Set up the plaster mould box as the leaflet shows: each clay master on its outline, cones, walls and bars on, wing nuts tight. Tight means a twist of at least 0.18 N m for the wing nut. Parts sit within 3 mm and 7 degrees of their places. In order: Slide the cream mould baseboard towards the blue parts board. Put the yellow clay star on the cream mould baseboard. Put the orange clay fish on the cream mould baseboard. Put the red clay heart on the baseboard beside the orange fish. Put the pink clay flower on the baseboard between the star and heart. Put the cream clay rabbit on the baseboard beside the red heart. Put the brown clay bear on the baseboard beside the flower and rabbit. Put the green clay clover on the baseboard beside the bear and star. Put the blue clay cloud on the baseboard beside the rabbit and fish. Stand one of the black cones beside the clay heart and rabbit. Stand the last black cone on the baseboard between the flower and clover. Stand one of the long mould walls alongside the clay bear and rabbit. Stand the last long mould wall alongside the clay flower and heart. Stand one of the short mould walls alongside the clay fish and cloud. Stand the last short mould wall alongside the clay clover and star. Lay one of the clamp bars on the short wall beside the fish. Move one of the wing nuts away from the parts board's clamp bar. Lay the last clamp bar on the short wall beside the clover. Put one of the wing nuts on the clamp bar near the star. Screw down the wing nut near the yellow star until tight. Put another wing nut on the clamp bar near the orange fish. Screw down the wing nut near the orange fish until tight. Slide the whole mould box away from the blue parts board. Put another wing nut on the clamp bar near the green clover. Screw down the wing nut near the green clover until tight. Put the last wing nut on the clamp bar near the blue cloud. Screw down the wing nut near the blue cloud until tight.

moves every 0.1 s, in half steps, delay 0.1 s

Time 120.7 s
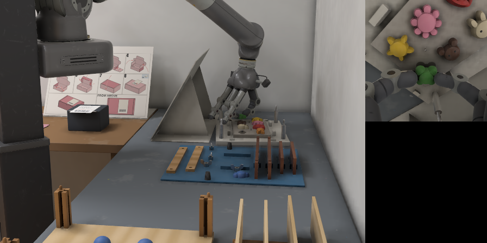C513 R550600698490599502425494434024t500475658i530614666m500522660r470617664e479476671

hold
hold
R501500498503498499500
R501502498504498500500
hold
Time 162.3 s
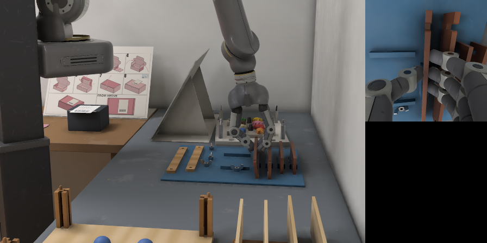C513 R550598604517598497597482484003t500486675i530511678m500512678r470512678e499439599

R494444541499500502500
R492458575500498504500
R490478605500496504500e489492541
R489490619499496506500
R488498621
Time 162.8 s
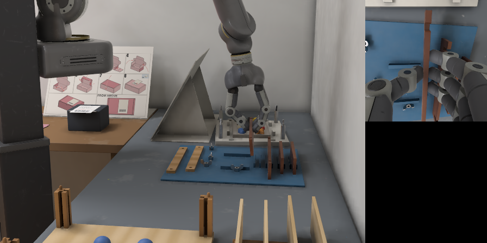C513 R548586623515599498598485486003t500486675i530511678m500512678r470512678e493432607

R488500621500498504500
R487500618500496504500
R487500618500496504500
R488500621502496505500
R488500621502496505500
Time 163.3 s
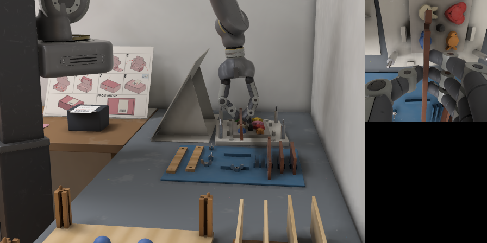C513 R544586657510599498599489489003t500486675i530511678m500512678r470512678e493437624

R488504616500498504500e504532552
R488510610501498503500
R491514594501498503500
R493512569501498503500
R495508542502498501500
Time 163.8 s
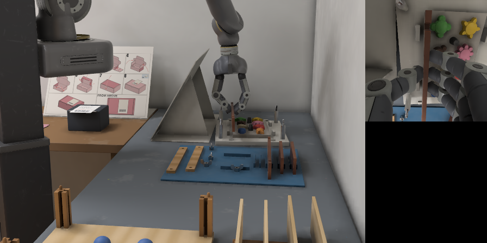C513 R541589686506600498599494491003t500486675i530511678m500512678r470512678e493447638

R497504516
hold
hold
hold
R500498500
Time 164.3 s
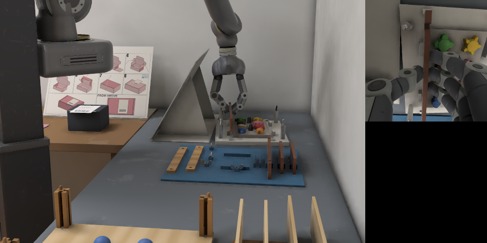C513 R540590690506600499599494492003t500486675i530511678m500512678r470512678e493448639

R502500501501502503500
R504502500500502504500
R503506497503502503500
R501508498504500502500
R499510497504500500500
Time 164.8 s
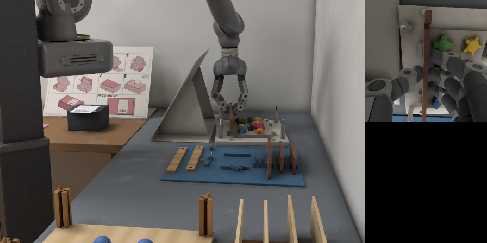C513 R541590690504600500599496490003t500486675i530511678m500512678r470512678e495449638

R501510498
R501510498502500501500
R501510498502500501500
R499508497
R500504496
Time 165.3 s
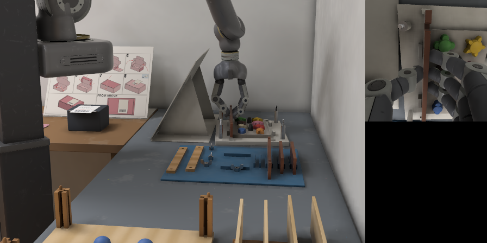C513 R541593689504600503599497490003t500486675i530511678m500512678r470512678e497450636

R499504497
R500506500498500499500
R499508502496500500500
R499508502494500499500
R501504503
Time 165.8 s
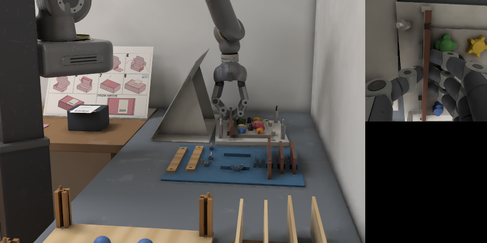C513 R541595689504600501599497490003t500486675i530511678m500512678r470512678e496452639

hold
hold
Rt500512495i500493497m500493497r500492497
Rt500505498i500497499m500497499r500497499
Rt500499500i500501500m500501500r500501500
Rt500498500i500502500m500502500r500502500
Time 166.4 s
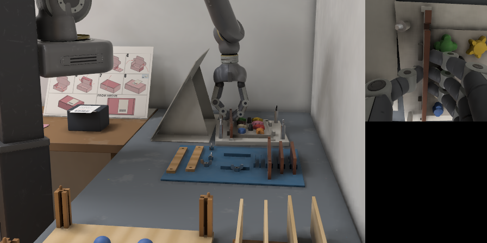C513 R541596689504600500599496490004t500485675i530512678m500512678r470513678e496452639

Rt500497500i500503500m500503500r500503500
hold
hold
Ri500503500m500502500r500502500
Rt500499500m500502500
hold
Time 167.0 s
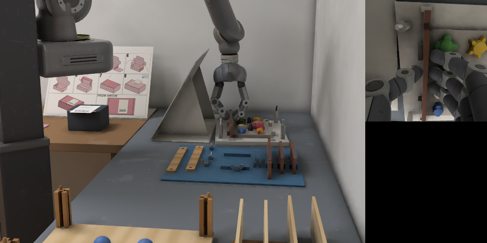C513 R541595689504600500599496490010t500482675i530515678m500515678r470516678e496452639

hold
Ri500501500m500501500
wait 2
R500488500
R501474498
R505458478
R509450454
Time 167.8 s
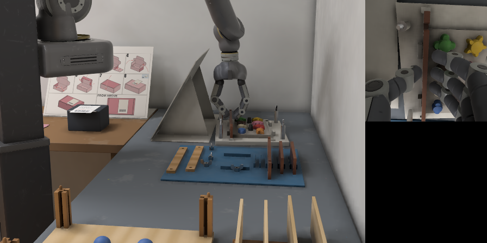C513 R541592689504600500599496491013t500481675i530517678m500517678r470517678e495448637

R516460422499502497500
R522482396500502496500
R526500383500502496500e507474438
R527510381498502495500e511484439
R524512382498504495500
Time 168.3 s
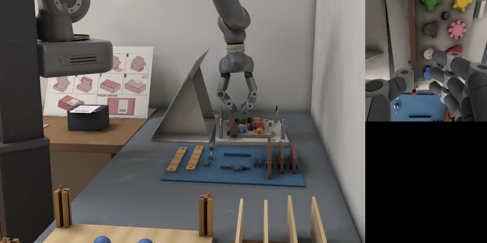C513 R546585666507600500599493489013t500481675i530517678m500517678r470517678e494440625

R523512384
R524512382498502495500
R527512381498502495500
R525512385500502496500
R524512382500504496500
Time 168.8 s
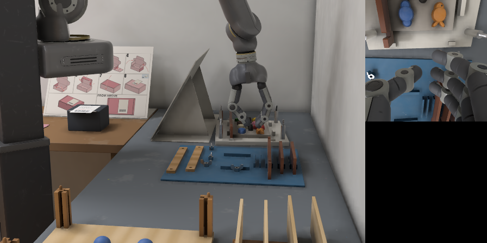C513 R554589630512599498598488487013t500481675i530517678m500517678r470517678e498437606

R523514390498504495500
R520514402498502495500
R513512427
R509508454499502497500
R505504478
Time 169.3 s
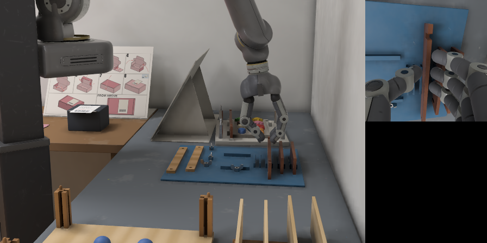C513 R559592604516599497598484485013t500481675i530517678m500517678r470517678e500439594

R501502494
hold
hold
R502506501
R499514502501498498500
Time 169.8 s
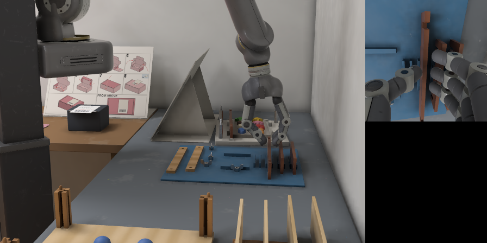C513 R559593603517599497597483485013t500481675i530517678m500517678r470517678e500439594

R497518501
R496518500
R495516502
R493514501
R496508500
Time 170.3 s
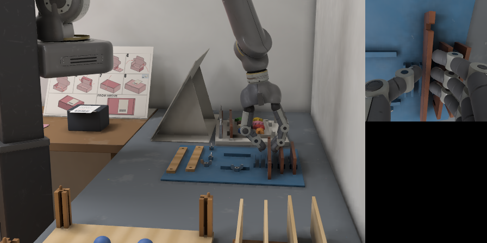C513 R558598603517598497597482485013t500481675i530517678m500517678r470517678e502442595

hold
hold
Rt500503500i500496500m500496500r500496500
R503500499t500504500i500495500r500495500
Ri500495500m500496500r500495500
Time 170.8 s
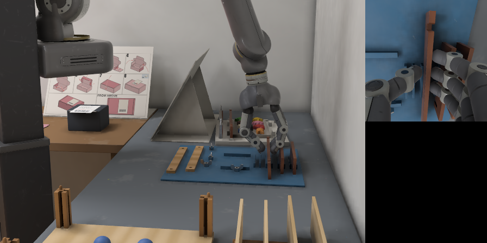C513 R558598603517598497597482485010t500482675i530516678m500516678r470516678e502442595

Rt500504501i500495500m500495500r500494500
Rt500499501i500495500r500499500
Ri500500499m500499500
Rt500506497i500497498m500498499r500496498
Rt500513494i500495497m500495497r500493497
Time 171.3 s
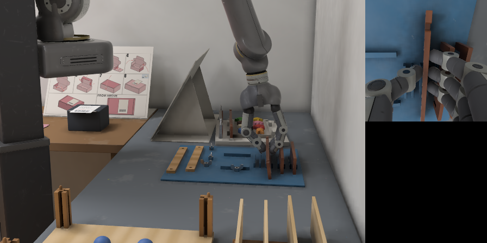C513 R559598603517598497597482485006t500483677i530512678m500512678r470513679e502442595

Rt500517492i500491497m500493497r500491496
Rm500493497
hold
hold
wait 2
R497484501
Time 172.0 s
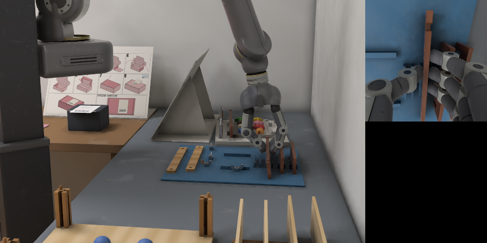C513 R559599603518598497597482485003t500485675i530512678m500512678r470511678e502442595

R496468505
R500452520e478470491
R507446540499498502500e477472497
R515458572500498504500e488486523
R520478602499498506500e503506545
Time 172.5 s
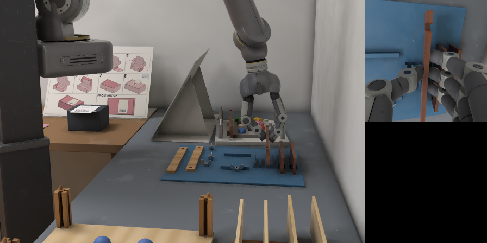C513 R559588609517599497598483486003t500486675i530512678m500512678r470511678e497436596

R522494618499496506500
R521500620500496504500
R520500617500498504500
R522502618500498504500
R522504618501496503500
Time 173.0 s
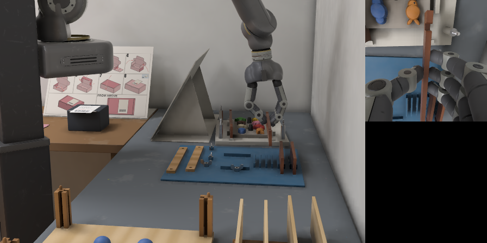C513 R564586638512599498599488488003t500486675i530512678m500512678r470511678e501442609

R522502618501496503500
R522502618500496504500
R520504617500496504500
R519508608501498503500
R517510594501498503500
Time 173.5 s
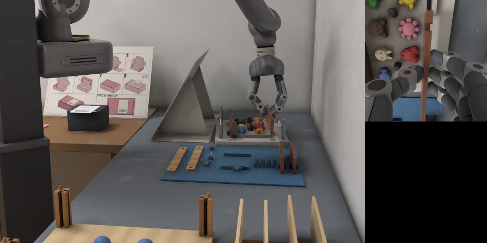C513 R571588674507600498599493492003t500486675i530512678m500512678r470511678e505459630

R513508566
R509504541
R504500517503500499500
hold
hold
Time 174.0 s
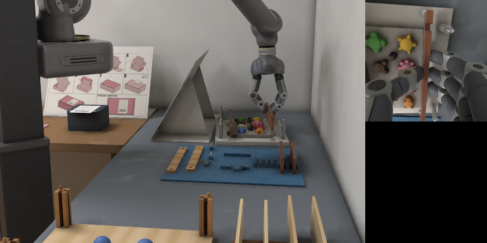C513 R573589688506600499600494492003t500486675i530512678m500512678r470511678e505466635

hold
hold
R499500497501498498500
R500504496502498496500
R500506496503500497500
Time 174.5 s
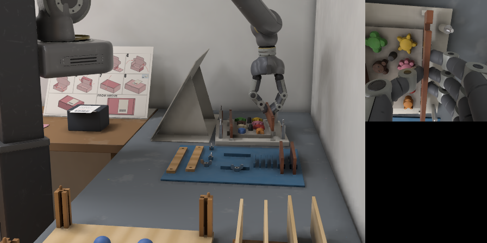C513 R573590687507600500600493493003t500486675i530512678m500512678r470511678e505465635

R499510497
R501510498504500500500
R498512499504500500500
R499510497503500499500
R498510499503500499500
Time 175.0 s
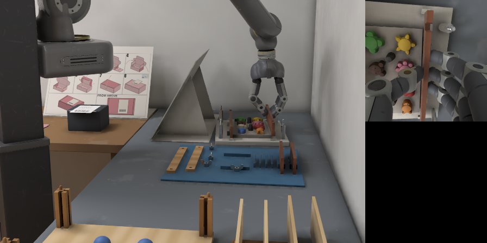C513 R573592687508600503599492493003t500486675i530512678m500512678r470511678e506466633

R501508498
R500506496
R500504496
R500504500497500501500
R500506500496500500500e501510507
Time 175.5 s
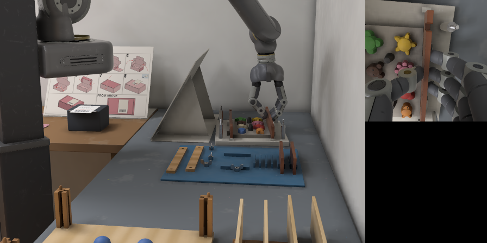C513 R573594686508600504599492493003t500486675i530512678m500512678r470511678e506467633

R499508502496500500500e501512507
R499508502496500500500e501512507
hold
hold
hold
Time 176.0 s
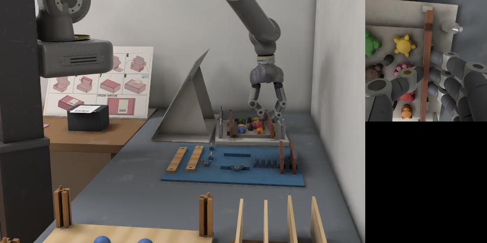C513 R573596687508600500599492493003t500486675i530512678m500512678r470511678e507469634

Rt500511495i500493497m500494498r500494498
Rt500504498i500497499m500498499r500498499
Rt500499500i500501500m500501500r500501500
Rt500498500i500502500m500502500r500502500
Rt500497500i500503500m500503500r500503500
Ri500503500m500503500
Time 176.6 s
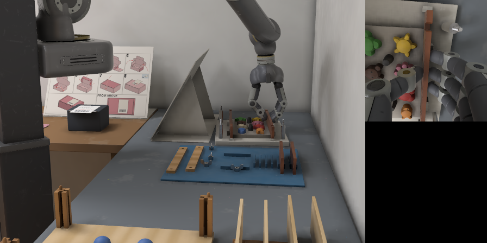C513 R573596687508600500599492493007t500483675i530514678m500513678r470513678e507469634

Ri500502500m500502500
Ri500503500m500502500r500503500
Ri500502500
Rt500499500
Rm500501500
hold
